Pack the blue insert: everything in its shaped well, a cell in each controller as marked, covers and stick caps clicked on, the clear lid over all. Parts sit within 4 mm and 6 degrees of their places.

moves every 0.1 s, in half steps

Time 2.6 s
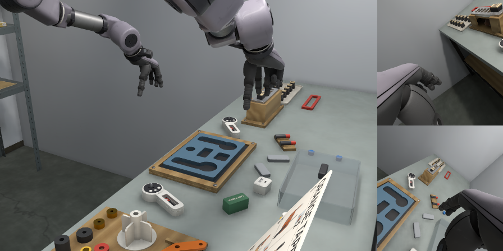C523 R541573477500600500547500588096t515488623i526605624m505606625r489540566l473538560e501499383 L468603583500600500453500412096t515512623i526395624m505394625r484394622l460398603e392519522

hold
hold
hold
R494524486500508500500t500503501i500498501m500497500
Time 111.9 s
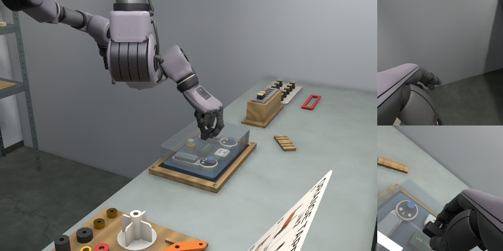C523 R516613516500600500589500454013t515533624i522561626m505560625r488542556l472539551e473544451 L434603617500600500493500400096t515512623i526395624m505394625r484394622l460398603e390519531

R500510500
R500508502
R500506504t500514496i499492497r500501500l500501500
R498504506
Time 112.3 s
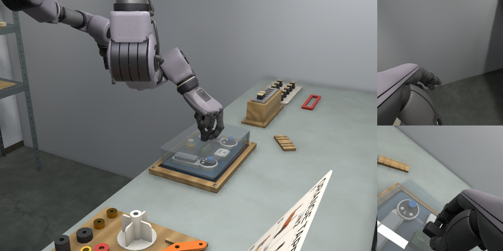C523 R516614516500600500589500454013t515532624i522560625m505560625r488543556l472540551e473544452 L434603617500600500493500400096t515512623i526395624m505394625r484394622l460398603e390519531

R498508504498500498500
R496514504
R498500502500500500500
R498500502t502515495
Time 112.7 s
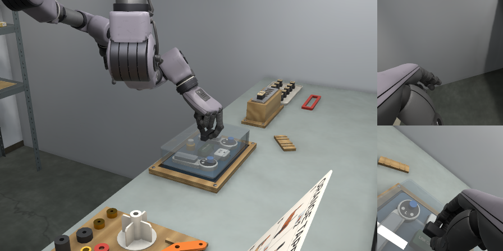C523 R516614517501600500589499453013t515532624i522561625m505560625r488543556l472540551e472544453 L434603617500600500493500400096t515512623i526395624m505394625r484394622l460398603e390519531

hold
hold
hold
hold
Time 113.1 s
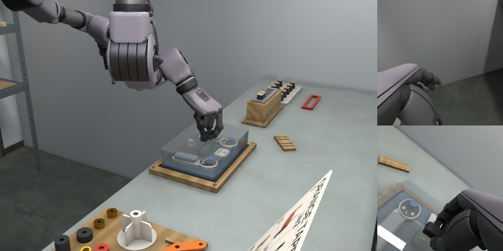C523 R516615517501600500589499454013t515532624i522561625m505560625r488543556l472540551e472544453 L434603617500600500493500400096t515512623i526395624m505394625r484394622l460398603e390519531

R500478504496500498500
R500460504
R500458502
R500474496498500500500
